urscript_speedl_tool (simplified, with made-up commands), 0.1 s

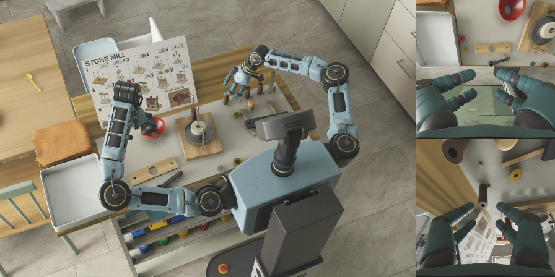R 98 1539 1259, -46 89 -2, 4 0 -100, 36, tips 19 -26 131, 19 26 131, -19 26 131, -19 -26 131. L -236 1349 909, 0 100 0, 92 0 38, 28, tips 19 23 110, 19 -22 109, -19 -22 109, -19 22 109. Base. Camera 1649, 0 83 55, 100 -1 0

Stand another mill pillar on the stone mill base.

right: speedl(in_tool([0.000, 0.000, 0.000, 0.00, 0.00, 0.00]), a=5)
right: rq_move(173)
right: set_thumb([0.000, 0.000, 0.000])
right: set_index([0.000, 0.000, 0.000])
right: set_middle([0.000, 0.000, 0.000])
right: set_ring([0.000, 0.000, 0.000])
left: speedl(in_tool([0.000, 0.000, 0.000, 0.00, 0.00, 0.00]), a=5)
left: rq_move(189)
left: set_thumb([0.000, 0.000, 0.000])
left: set_index([0.000, 0.000, 0.000])
left: set_middle([0.000, 0.000, 0.000])
left: set_ring([0.000, 0.000, 0.000])
set_base([0.000, 0.000, 0.00])
